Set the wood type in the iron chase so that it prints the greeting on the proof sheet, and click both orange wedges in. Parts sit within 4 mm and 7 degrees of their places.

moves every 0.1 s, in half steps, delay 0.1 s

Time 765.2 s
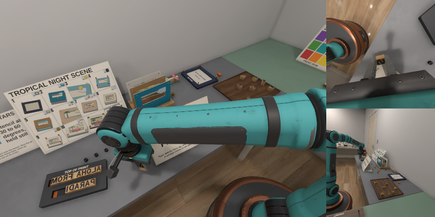C547 R464638306512599496406513530024

R342498466499562498500
R342498469499562498500
R341498471497564499500
R341498475497564500500
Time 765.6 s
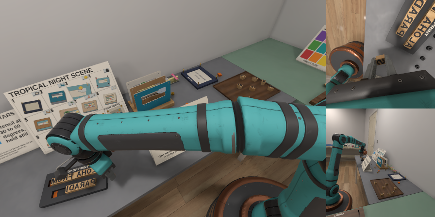C547 R436638300511599492424514564024

R341500475496564498500
R341512477496562499500
R346528477497560500500
R369546481497550501500
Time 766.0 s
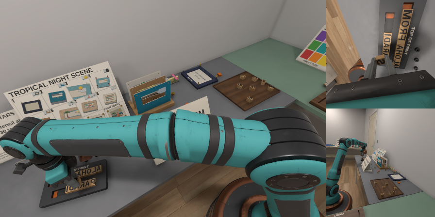C547 R407640296508599486454516587024

R400556486497540501500
R443554493497524501500
R474542496
R494522498
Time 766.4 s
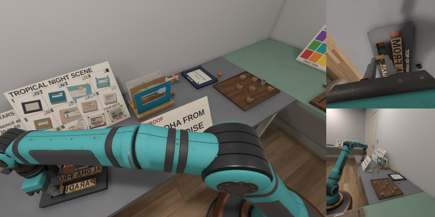C547 R390649294505598483476518595024

hold
hold
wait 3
R504496501
R506496501
